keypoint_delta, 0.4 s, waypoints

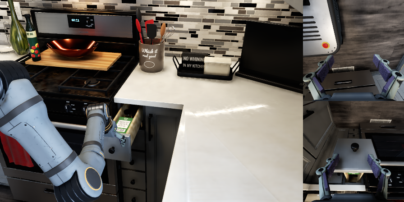R -164 680 891, 10 89 45, -98 0 21, 82. L -817 1077 689, -5 99 11, -97 -8 23, 106. Camera 1527, 0 48 88, 100 0 0

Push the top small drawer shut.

R518509590501488522510488520 L500500501
